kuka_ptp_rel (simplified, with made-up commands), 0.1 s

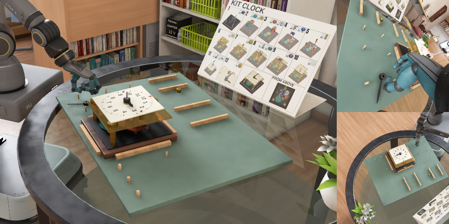R joints -40 -15 -54 139 0 14 -21, 408 -59 49, 1 0 -100, 100 5 1, 17, tips 14 19 91, 14 60 91, 6 37 62. Torso joints 229. Base. Camera 1010 -1084 649, -27 83 -49, 95 33 3

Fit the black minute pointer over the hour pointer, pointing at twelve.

PTP_REL {A1 -5.03, A2 -2.07, A3 -5.44, A4 -1.23, A5 -0.04, A6 1.89, A7 -4.96}
GRIP(16.6)
